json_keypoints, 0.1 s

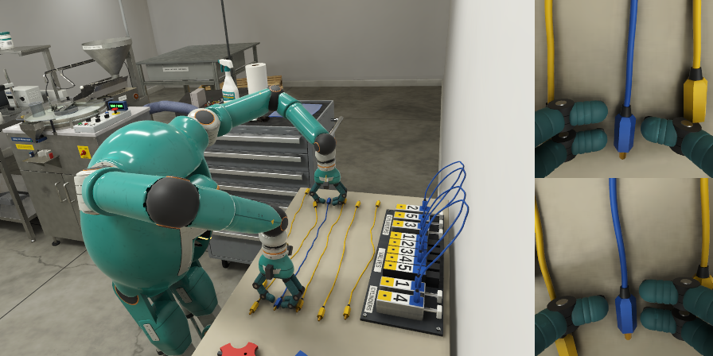R 421 -137 0, 1 -8 -100, 100 -5 2, 22, tips 0 -20 129, 12 19 130, -12 19 130. L 417 390 1, 1 7 -100, -99 -15 -2, 23, tips 0 21 131, 12 -20 131, -12 -19 131. Base. Camera 762 -878 737, -37 82 -43, 92 37 -10
{"right": {"points": [419.6, -128.1, 119.1, 400.2, -136.3, -0.8, 441.8, -138.6, -0.2], "thumb": [0.0, -19.8, 129.2], "index": [11.5, 18.7, 130.0], "middle": [-11.5, 19.2, 130.2]}, "left": {"points": [416.4, 381.7, 120.7, 395.7, 386.8, 0.6, 438.6, 393.5, 1.3], "thumb": [0.0, 21.0, 130.5], "index": [11.5, -19.6, 131.5], "middle": [-11.5, -19.4, 131.0]}, "base": [0.0, 0.0, 0.000]}

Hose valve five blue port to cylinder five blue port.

{"right": {"points": [419.9, -128.1, 110.1, 399.7, -136.1, -9.8, 442.2, -138.7, -9.2], "thumb": [0.0, -19.9, 129.4], "index": [11.5, 19.1, 130.4], "middle": [-11.5, 19.0, 129.9]}, "left": {"points": [416.3, 380.7, 110.7, 394.2, 386.0, -9.2, 437.9, 392.3, -8.8], "thumb": [0.0, 20.4, 129.6], "index": [11.5, -22.1, 134.2], "middle": [-11.5, -19.5, 131.1]}}
